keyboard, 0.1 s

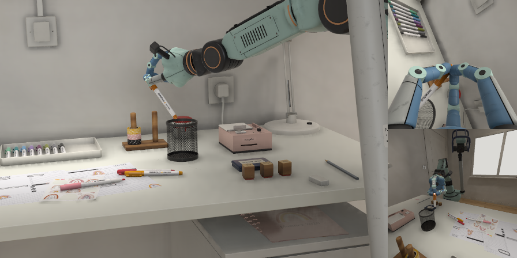R -114 201 1616, -70 25 67, 55 -41 73, 0, tips 0 -10 145, 3 1 141, -6 8 145. Camera 423, -1 21 98, 100 2 0

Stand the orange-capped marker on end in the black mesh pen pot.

> d9 r5 w13 i1 j3 thumb 0 2 -1 index -2 -1 -1 middle 2 -1 -1
